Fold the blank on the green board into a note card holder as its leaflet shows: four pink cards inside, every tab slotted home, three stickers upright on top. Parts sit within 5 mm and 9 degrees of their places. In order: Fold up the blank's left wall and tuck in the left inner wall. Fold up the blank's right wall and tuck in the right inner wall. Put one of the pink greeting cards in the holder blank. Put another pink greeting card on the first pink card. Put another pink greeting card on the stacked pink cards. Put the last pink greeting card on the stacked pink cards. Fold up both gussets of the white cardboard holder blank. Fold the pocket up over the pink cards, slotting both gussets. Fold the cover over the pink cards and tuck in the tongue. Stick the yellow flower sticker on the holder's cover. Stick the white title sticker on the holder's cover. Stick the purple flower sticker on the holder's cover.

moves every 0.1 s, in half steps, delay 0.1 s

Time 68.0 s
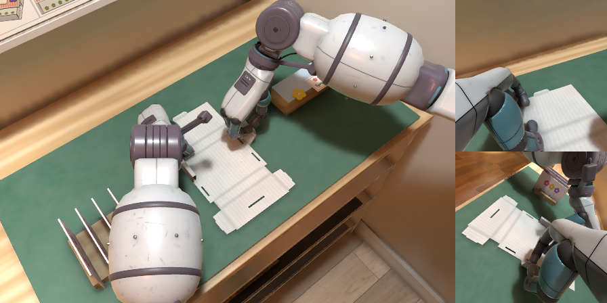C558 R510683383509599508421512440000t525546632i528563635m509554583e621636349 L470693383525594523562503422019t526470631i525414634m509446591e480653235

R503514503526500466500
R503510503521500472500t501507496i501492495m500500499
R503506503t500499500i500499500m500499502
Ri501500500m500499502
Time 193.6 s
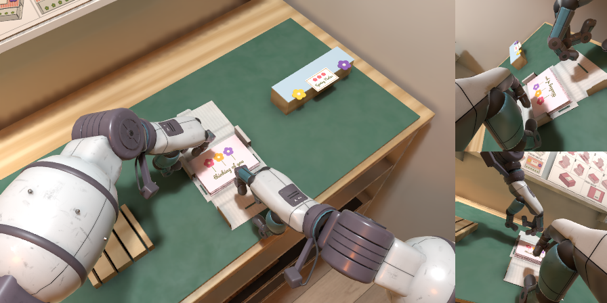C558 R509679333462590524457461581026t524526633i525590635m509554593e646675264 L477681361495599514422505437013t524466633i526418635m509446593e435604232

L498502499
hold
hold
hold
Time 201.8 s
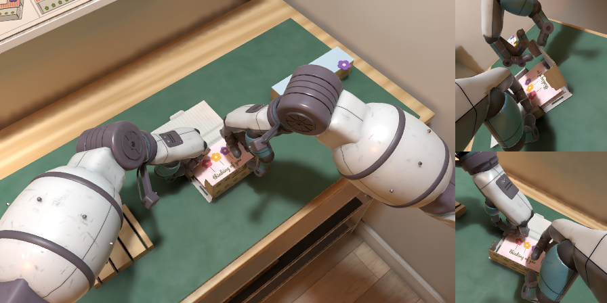C558 R507675356498598480439515578012t524534635i526579636m509554593e623665310 L476689360495599514422505437000t524457632i527432635m509445579e437607232

Rt500501499i500498500
Ri500495500
R497500503i500495500
Ri500495500
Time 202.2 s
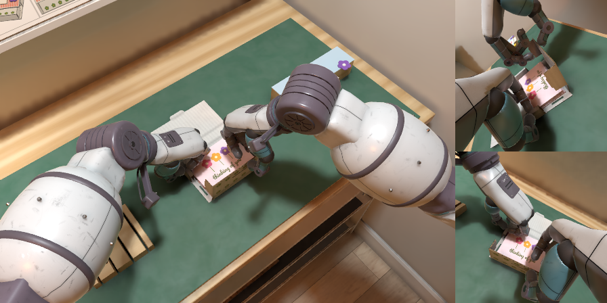C558 R508675356499598479439516578010t524535634i526578636m509554593e623665310 L476689360495599514422505437000t524457632i527432635m509445579e437607232

Ri501495500
Ri501495500
Ri501495500
Ri500495500
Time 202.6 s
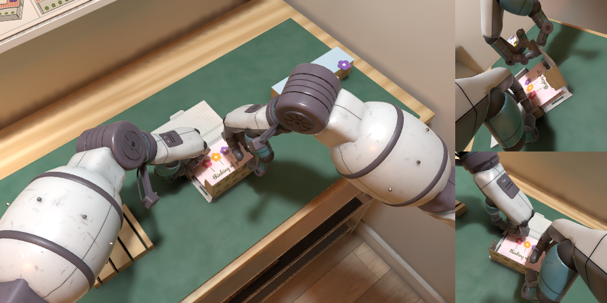C558 R507675356499598479439516578007t524535634i527571636m509554593e622665311 L476689360495599514422505437000t524457632i527432635m509445579e437607232

Rt500503499i500499499
Rt501507497i501496497m500500498
Rt501512495i501493495m500499496
Rt502514494i502490494
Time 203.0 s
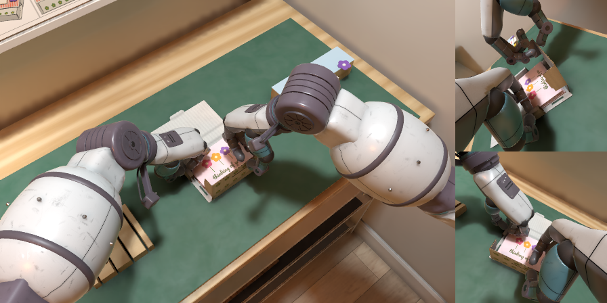C558 R507675356499598479439516578003t524537633i528567635m509554593e622665311 L476689360495599514422505437000t524457632i527432635m509445579e437607232

Rm500500496
Rt501511497i502491496m500500496
Ri502490496m500500496
R503502499495500498500m500500496
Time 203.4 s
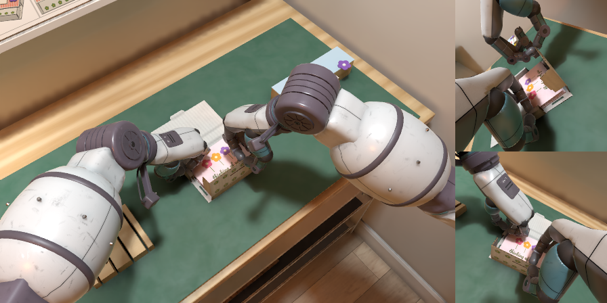C558 R507675356499598480439515578000t525544631i529563633m509554587e622665310 L476689360495599514422505437000t524457632i527432635m509445579e437607232

R504504495492498494500t501511495i501488494m500500496
R507506494491498491500m500500496
R507508494489498491500t501512494m500500496 Lt502489496i503513493m500500499
R505508493488498492500
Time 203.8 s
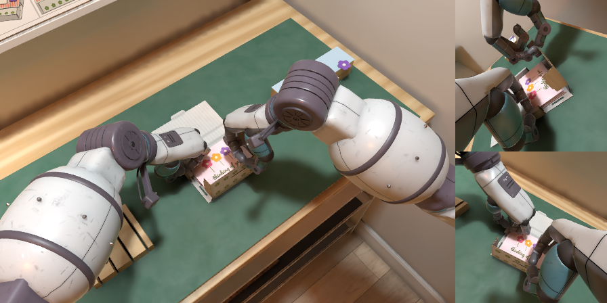C558 R508675355502597476439520576000t525544633i529563634m509554582e621665311 L476689360495599514422505437000t524457632i527432635m509445579e437607232

R504510495489498491500m500501498
R504510495487498490500
R504510495487498490500m500502499
R501510498486498492500 L502514496500502500500
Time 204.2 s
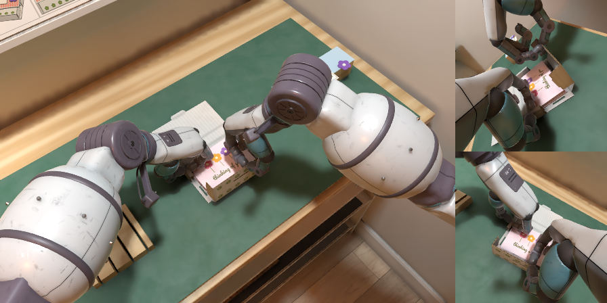C558 R509676353508595469439529573000t525544633i529563634m509554579e619664313 L476689361495599514423505437000t526457632i534432636m509445579e437607232

R499510502488498492500
R499512502491498491500
R499512502491498491500
R498512504488498492500
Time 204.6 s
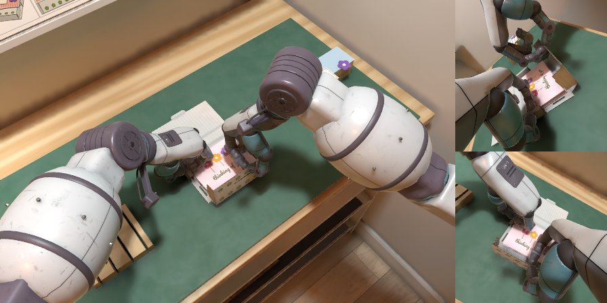C558 R510677353513591462440538570000t525543633i529563634m509556579e615663314 L476689361495599514423505437000t526457632i534432636m509445579e437607232

R495512507488498492500
R495512507489498491500
R496512505491498491500
R498508504 Lt501489496i496513491
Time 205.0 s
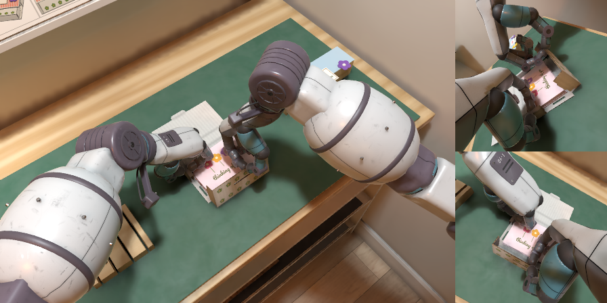C558 R509679354519587455442547567000t525543633i529563634m509556579e611661317 L476689361495599514423505437000t526457632i534432636m509445579e437607232

hold
hold
hold
R499502502500500500500
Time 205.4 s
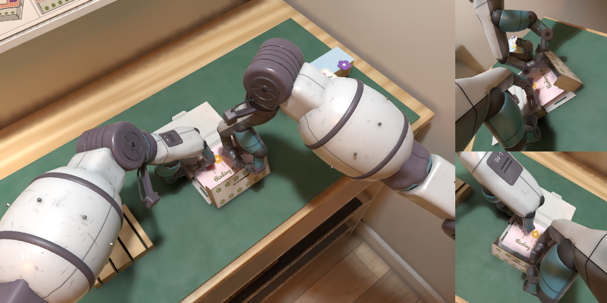C558 R509680354520586453443549566000t525544633i529563634m509556579e610661317 L476689361495599515423506436000t527458633i538433635m509445579e437607232

Lt501487496i493513491
R500502500
hold
Lt505488496i502511495
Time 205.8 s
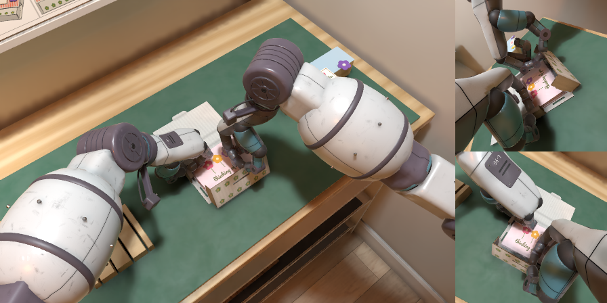C558 R509679354520586454443549566000t525544633i529563634m509556579e609661317 L477690360495599514423505437000t524457632i528432634m509445579e437608232

hold
R499502502500500500500
hold
hold
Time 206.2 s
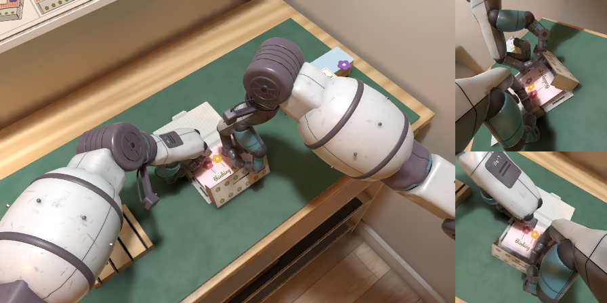C558 R508679354520587454443548567000t525544633i529563634m509556579e609661317 L476690360495599514422505437000t525457633i529432635m509445579e437608232

Li501512494
Rt501511495i501490494
Rt500505498i500496498
Rt500499500i500500501
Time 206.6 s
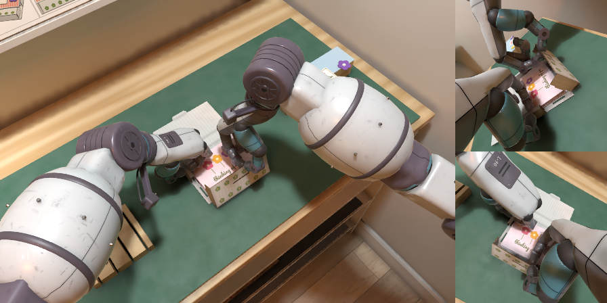C558 R508679354520587454443548567000t525544633i529563634m509556579e609661317 L476690360495599514422505437000t526457633i531432635m509445579e437607232

Ri500501500
Rt500499500
Rt500499500i500502500
Rt500498500i500503501
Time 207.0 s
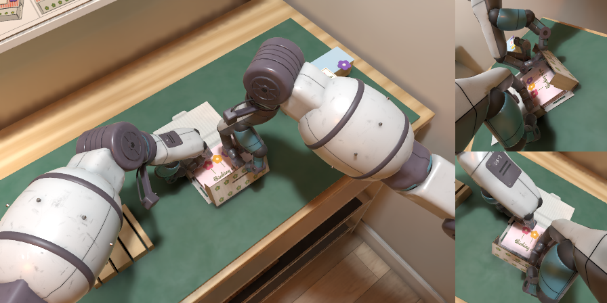C558 R509679354520587454443548566000t525542633i529563634m509556579e610661317 L476690360495599514422505437000t526457633i531432635m509445579e437608232

Rt500494501i499508501m500499503
Rt500489501i498514501m500499507
Rt500489501m500500507
Rt499495499i498507500m500500508
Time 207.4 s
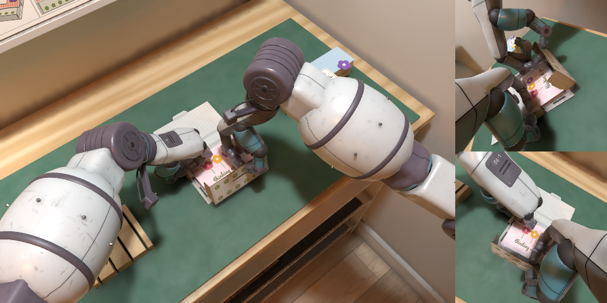C558 R509679354520587454443548566007t525536634i528571635m509555582e610661317 L476690360495599514422505437000t526457633i531432635m509445579e437608232

Rt499501499m500500507
Rm500499506
hold
Rt500501500
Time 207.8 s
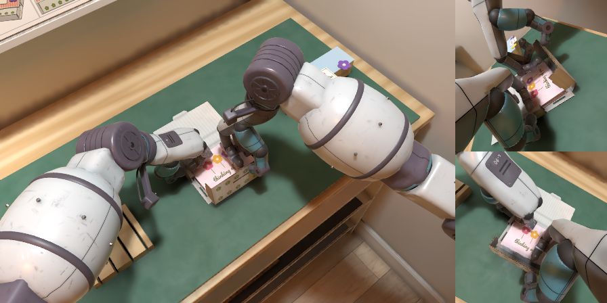C558 R509679354520587454443548566015t524532633i526578635m509555590e610661317 L476690360495599514422505437000t526457633i531432635m509445579e437608232

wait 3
Rm500500501
hold
Rt501501500
hold
hold
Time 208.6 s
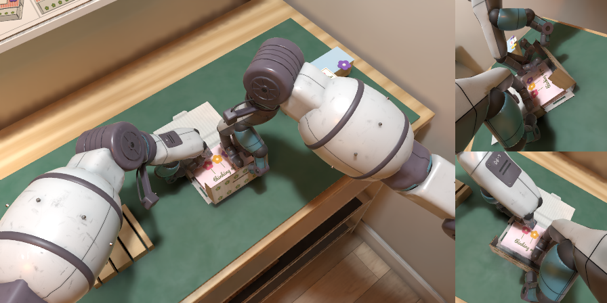C558 R509679354520587454443548566013t524533633i526578635m509554593e610661317 L476690360495599514422505437000t526457633i531432635m509445579e437608232

hold
Rt500501500i500501500
R498502504506500507500t500503500
R499502506514502517500t499502500i499502500 Lt504488495i499512493
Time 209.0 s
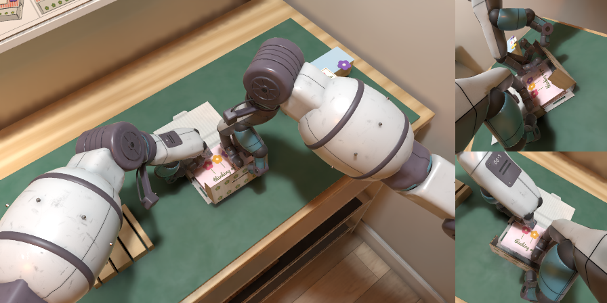C558 R508679354519587454443548567012t525534633i526579635m509554593e610661317 L476690360495599514422505437000t526457633i531432635m509445579e437608232

R499500508520504524500t499502500
R498498510524506526500i500502500
R498498510524506526500t500499500i500502500
R495498511522506525500 Li501511494
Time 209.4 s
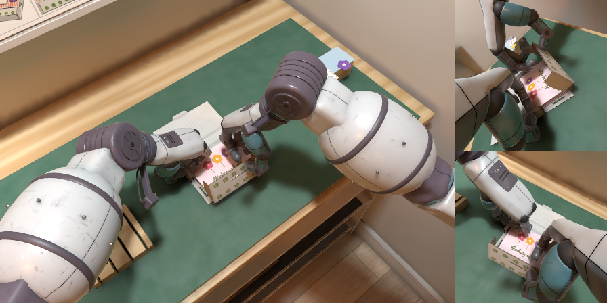C558 R507679357502595468438527574012t524536633i526581635m509554593e618664312 L476690360495599514422505437000t526457633i529432635m509445579e437608232

R491496516523506523500
R486494522522506519500
R482492525523506517500
R482494525521506516500i500499500
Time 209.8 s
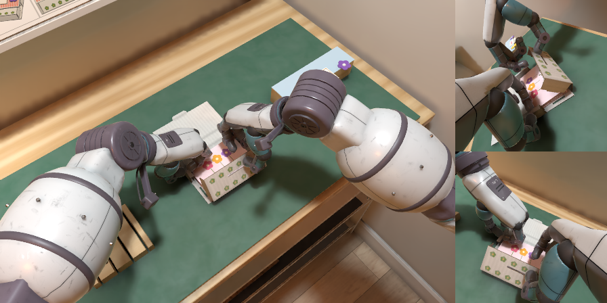C558 R504677361486598484439504579014t524534634i526582635m509554593e625667306 L476690360495599514422505437000t527457632i530432634m509445579e437608232

R486500522520504513500t500502499
R488504517521504507500t500505499i500496499m500500498
R490508513522504505500m500500497
R490508513520502504500m500500496
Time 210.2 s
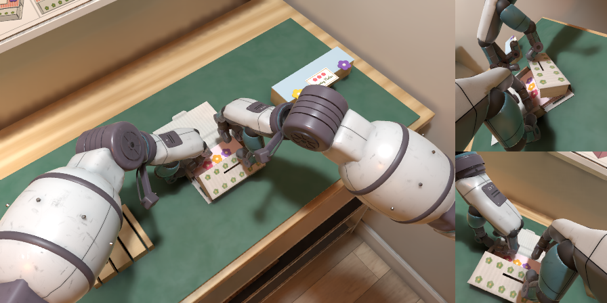C558 R501677366478598500442487580010t524537633i526580635m509554592e627668303 L476690360495599514422505437000t527457632i530432634m509445579e437608232

R492514512502500495500t500502499i500498499m500500497
R493520510481498483500t500502499i500498499m500500497
R492524512471496476500t500502499i500497499
R493524510467494475500t500503499i500497499m500500498
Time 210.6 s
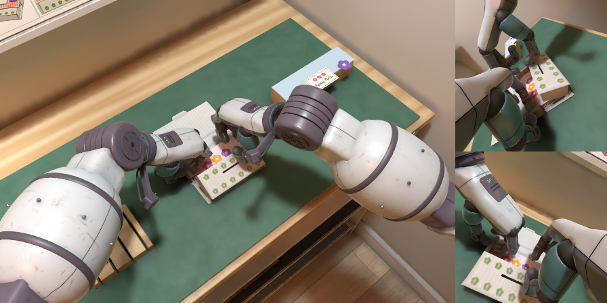C558 R500680368485599497441494580005t524540632i526577634m509554588e625668304 L476690360495599514422505437000t527457632i530432634m509445579e437608232

R495520507470494478500t500504499i500496499m500500498
R498514504477496483500t500504500i500496499m500501497
R499512502482496487500t500497503i500502502m500500505
R498510504483498488500m500500507
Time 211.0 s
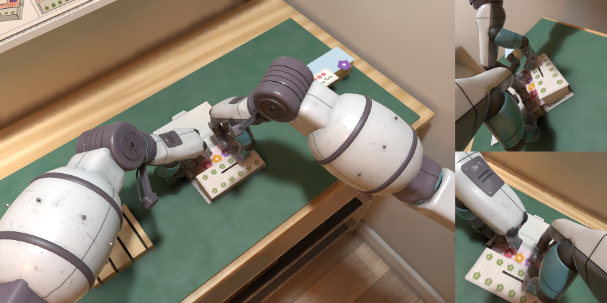C558 R500684368500597477439518577000t525545631i527573633m509555585e615664313 L476690360495599514422505437000t527457632i530432634m509445579e437608232

R498512504485498489500t499493503i499504502
R499510502487498490500t499495502
R500512500487498490500t499495502
R501514498487498490500t499495503
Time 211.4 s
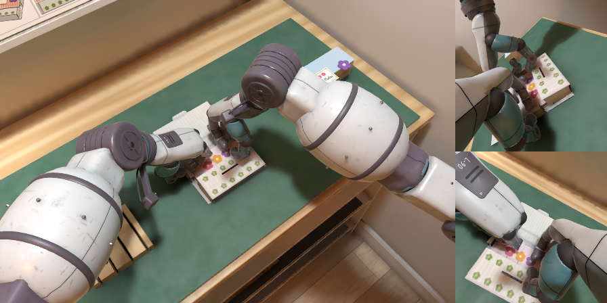C558 R500685368508594467439531573004t524541632i526577635m509554592e609661316 L476690360495599514422505437000t527457632i530432634m509445579e437608232

R501514498491498491500
hold
Rt499495504
Rt499495504
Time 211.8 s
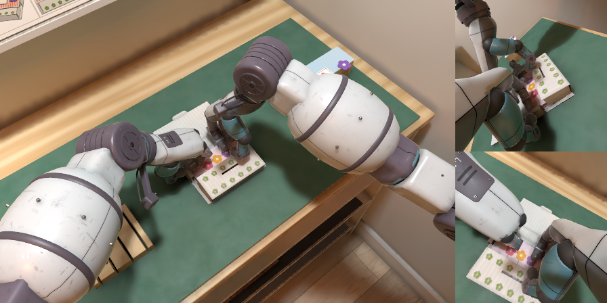C558 R500685368513592462440538571005t524541632i526577635m509554593e606659319 L476690360495599514422505437000t527457632i530432634m509445579e437608232

Rt499494505
R503510499
R500508500
R499506502t499494505
R498508504t499494504
R498508505
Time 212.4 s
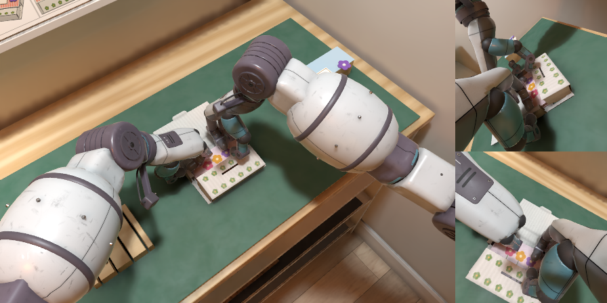C558 R500685369513592462440538571006t524540634i526577635m509554593e605659319 L476690360495599514422505437000t527457632i530432634m509445579e437608232

R498510505
R498510504
R498512504t498498502
R498514504t498500501
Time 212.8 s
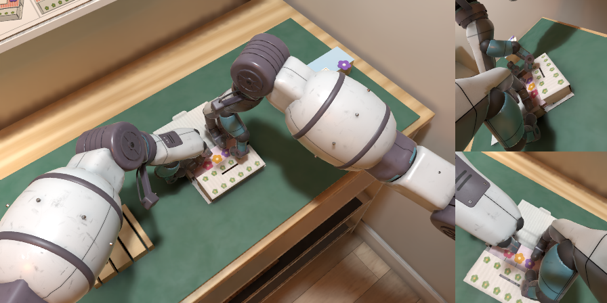C558 R499685370513592462440538571009t525536635i526577635m509554593e604658320 L476690360495599514422505437000t527457632i530432634m509445579e437608232

R499516502
R500516500t499502500
Rt499503500
Rt499503500
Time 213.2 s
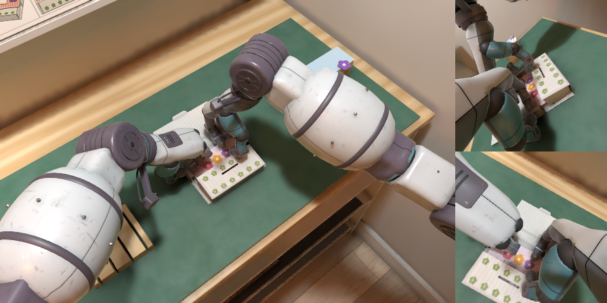C558 R499685370513592462440538571009t524536635i526577635m509554593e604658320 L476690360495599514422505437000t527457632i530432634m509445579e437608232

Rt499503500
Rt500503500
R503510497t500503500
R506508492t500503500
R509506489t500502500
R510506487
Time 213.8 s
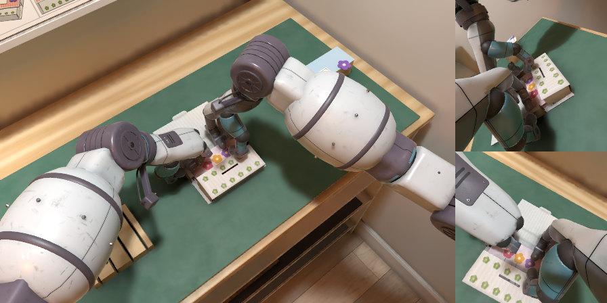C558 R499685369513592462440538571005t524541633i526577635m509554593e605658320 L476690360495599514422505437000t527457632i530432634m509445579e437608232

R511508485
R511508485t500496502
R510510487t500494503
R508510488t500492504
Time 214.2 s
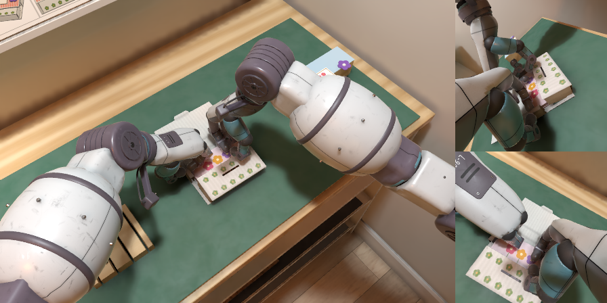C558 R501685367513592462440537571000t524546631i526577635m509554593e607660318 L476690360495599514422505437000t527457632i530432634m509445579e437608232

R505506493t500491505
R500502500t499490506
R497500503t499490505
R496498505t499491504
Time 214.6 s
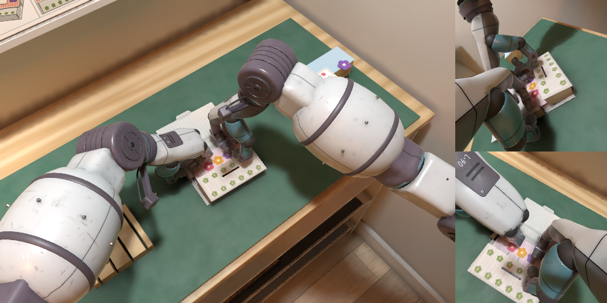C558 R502685366513592462440537571003t525542632i526577635m509554593e607660318 L476690360495599514422505438000t526457632i530432634m509445579e437608232

R496498505
R496500505
hold
R499504502t500499501
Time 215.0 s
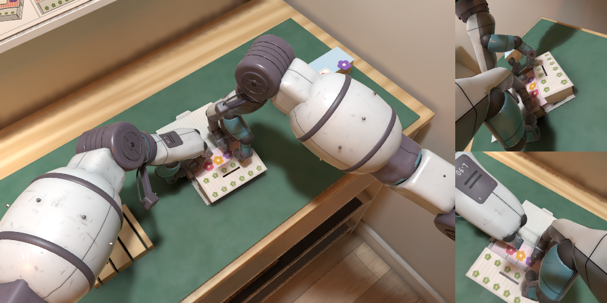C558 R501683367513592462440538571010t524535635i526577635m509554593e606659319 L476690360495599514422505438000t526457632i530432634m509445579e437608232

Rt500501500
hold
Rt500502499
R498502504t499503499
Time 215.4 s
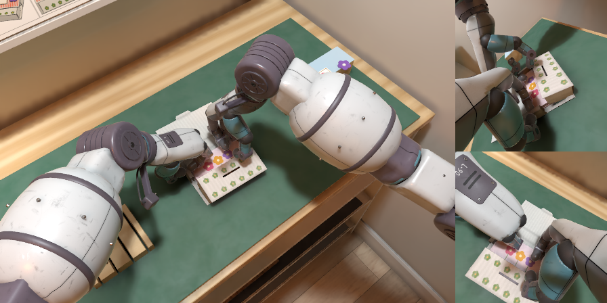C558 R501683367513592462440537571010t524536635i526577635m509554593e606659319 L476690360495599514422505438000t526457632i530432634m509445579e437608232

R496500505
R495500507t500503499
R494502508
R494502508t500502499
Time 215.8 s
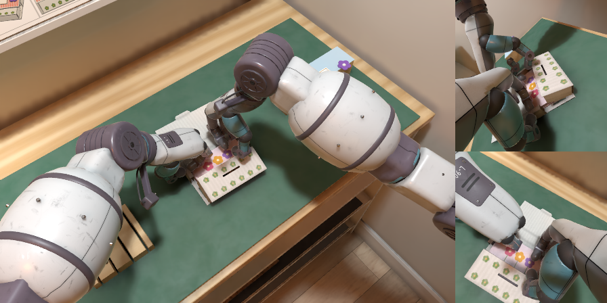C558 R500683368513592462440537571007t523538634i526577635m509554593e605659319 L476690360495599514422505438000t526457632i530432634m509445579e437608232

R495502507
R496502505t500501499
hold
hold
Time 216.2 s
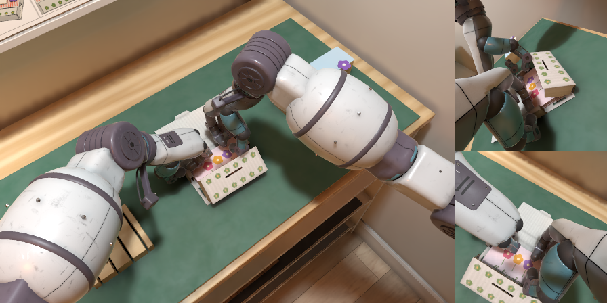C558 R499683370513592462440537571005t524540633i526577635m509554593e604658320 L476690360495599514422505437000t526457632i530432634m509445579e437608232

Rt500499500
hold
hold
R501494498502502505500
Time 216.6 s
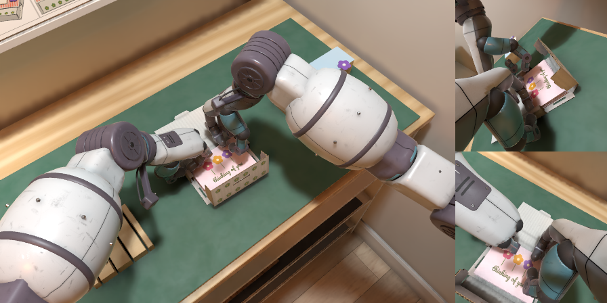C558 R499683370513592462440537571006t524540633i526577635m509554593e604658320 L476690360495599514422505437000t526457632i530432634m509445579e437608232

R501484492504506511500
R503476488505508513500t501498500i500501500
R504474486504508515500t501499500
R506474487507508514500t501498500i500502500
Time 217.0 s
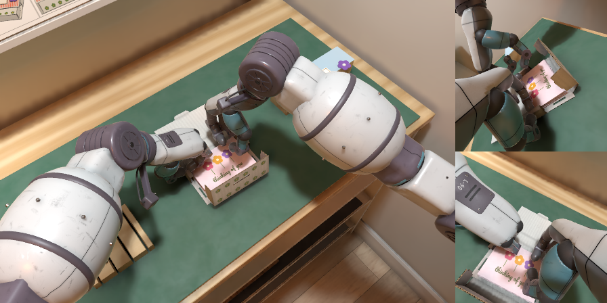C558 R499680368505593464440532574006t524539633i526577635m509554593e607660317 L476690360495599514422505437000t526457632i530432634m509445579e437608232

R509478484509506510500t500500501i500501500
R512476483510504507500t500497500i500503500
R512476483510502507500t499500500i499500500
R513482482510502507500t500497500i500502500
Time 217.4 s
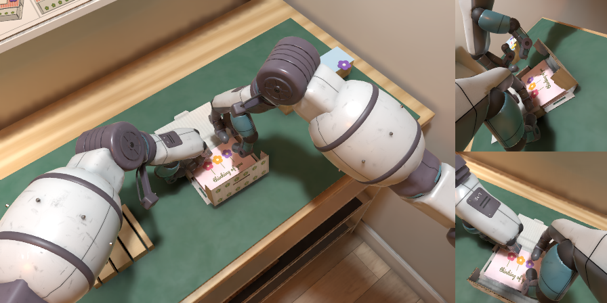C558 R501674365496595471442521578009t525538633i526579635m509554593e612663313 L476690360495599514422505437000t526457632i530432634m509445579e437608232

R517494477508502506500t500499500i500501500
R518498473507502505500t500497500i500502500
R518500473507502505500
R515502476505500502500
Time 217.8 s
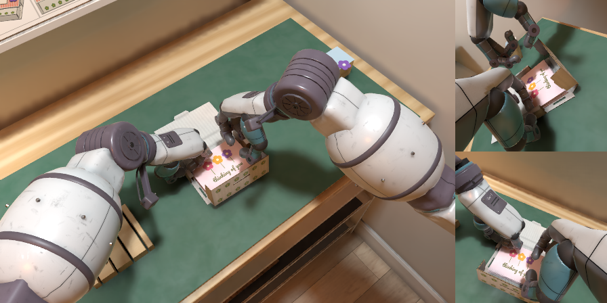C558 R504671360490597477442513580012t524536633i526581635m509554593e619666308 L476690360495599514422505437000t526457632i530432634m509445579e437608232

R513510480504500502500
R512514483
R512516483
R508514486500500500500
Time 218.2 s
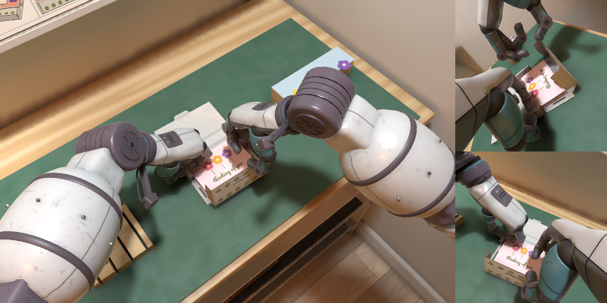C558 R507673355488597481442509581014t524534633i526582635m509554593e624668303 L476690360495599514422505437000t527457632i530432634m509445579e437608232

R503518493
R501520498
R500520500500500500500e512500497
R500516500e512500499
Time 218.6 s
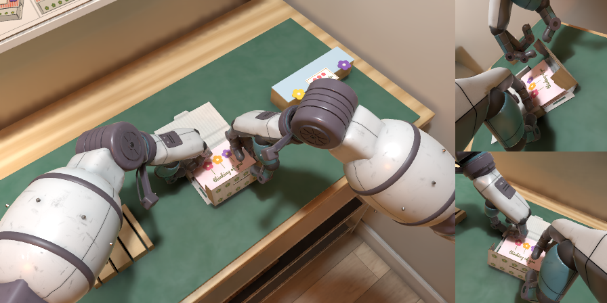C558 R509676353488597481442509581014t524534633i526582635m509554593e626669301 L476690360495599514422505437000t527457632i530432634m509445579e437608232

hold
hold
hold
R499506502
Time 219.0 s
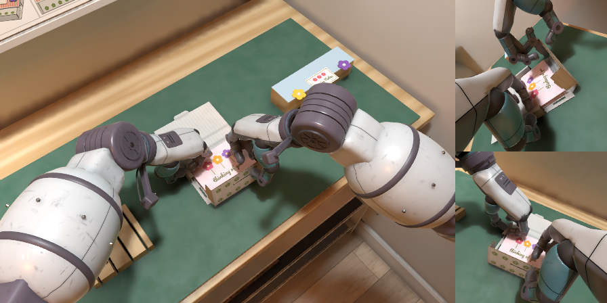C558 R509678353488597481442509581014t524534633i526582635m509554593e628669301 L476690360495599514422505437000t527457632i530432634m509445579e437608232

R498508505
R488506517502500501500
R481502529504500502500
R480504530
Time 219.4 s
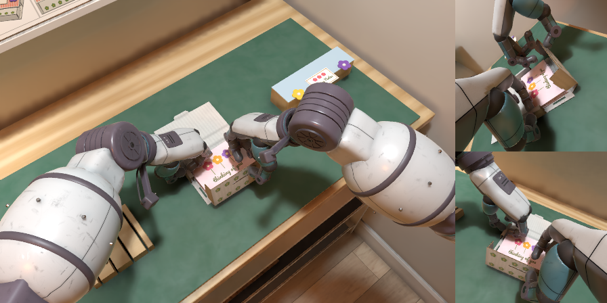C558 R507679355488598482442508581014t524534633i526582635m509554593e627669301 L476690360495599514422505437000t527457632i530432634m509445579e437608232

R482508525
R486512522496500498500t500501500
R487514520495500498500
R487514518493498497500
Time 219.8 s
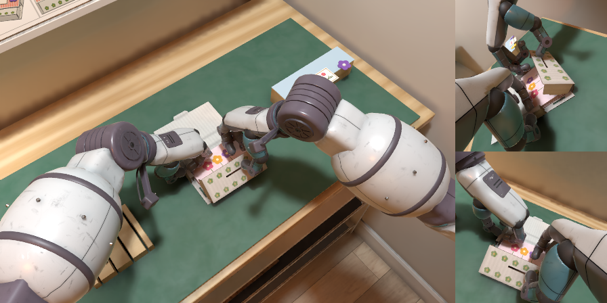C558 R504680361488597481442509581014t524534633i526582635m509554593e623668304 L476690360495599514422505437000t527457632i530432634m509445579e437608232

R489516515492498494500
R490516513493498495500
R491514509493498495500
R495510507
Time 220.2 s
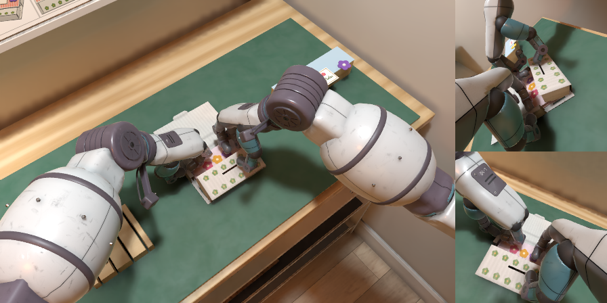C558 R502683363492597475441515580014t524534633i526582635m509554593e619666308 L476690360495599514422505437000t527457632i530432634m509445579e437608232

hold
hold
hold
hold
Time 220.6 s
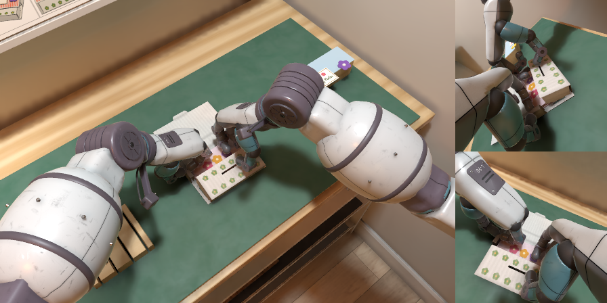C558 R502684364493596474441517579014t524534633i526582635m509554593e618666309 L476690360495599514422505437000t527457632i530432634m509445579e437608232

R498502504
R496502505
R495504507
R495508507
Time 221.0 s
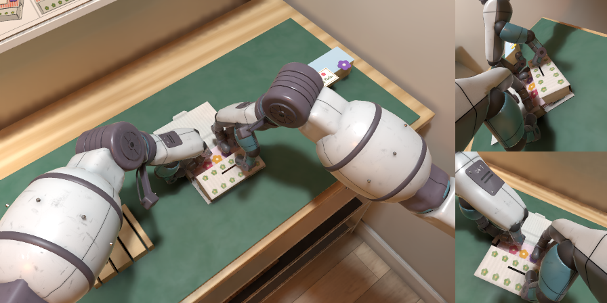C558 R501684364493596474441517579014t524534633i526582635m509554593e617666309 L476690360495599514422505437000t527457632i530432634m509445579e437608232

R496510505
R498510505
R498510504
R498510504
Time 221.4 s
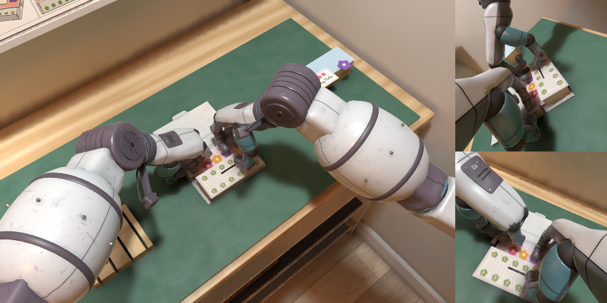C558 R501685365493596474441517579014t524534633i526582635m509554593e617666309 L476690360495599514422505437000t527457632i530432634m509445579e437608232

R498512504
R498514504t500501501 Lt504487494i499511495
hold
hold
